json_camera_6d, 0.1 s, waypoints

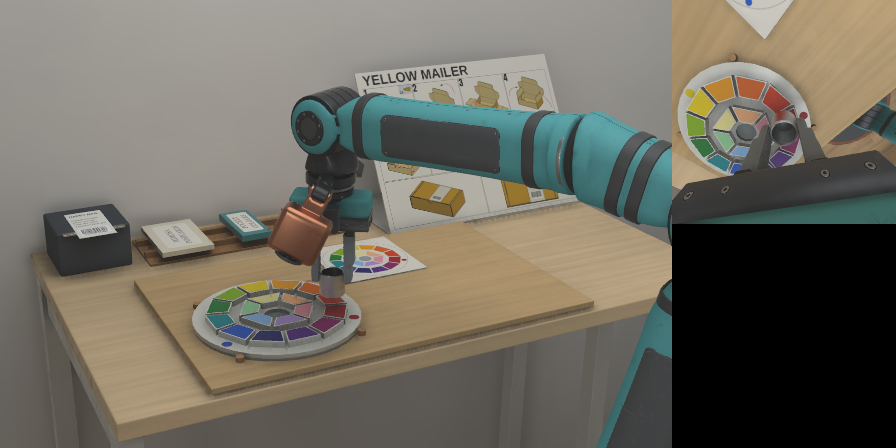R -5 70 1448, 1 93 36, 99 5 -15, 35. Camera 667, 0 -93 -36
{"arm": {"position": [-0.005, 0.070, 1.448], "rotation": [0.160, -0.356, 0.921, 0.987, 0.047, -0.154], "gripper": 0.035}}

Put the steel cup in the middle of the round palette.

{"arm": {"position": [-0.077, 0.082, 1.446], "rotation": [0.159, -0.354, 0.922, 0.987, 0.055, -0.149], "gripper": 0.025}}
